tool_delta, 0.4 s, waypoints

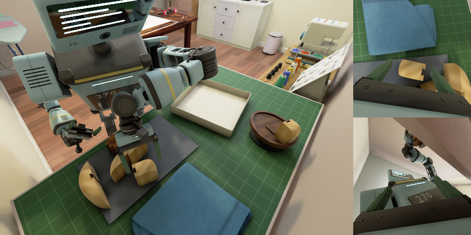R -438 582 517, 71 -69 -15, 70 66 29, 110. L -113 492 275, 21 89 -41, -90 1 -43, 100. Base. Camera 1416, 0 71 70, 100 1 0

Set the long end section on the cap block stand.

R500500500 L468503556498500501500
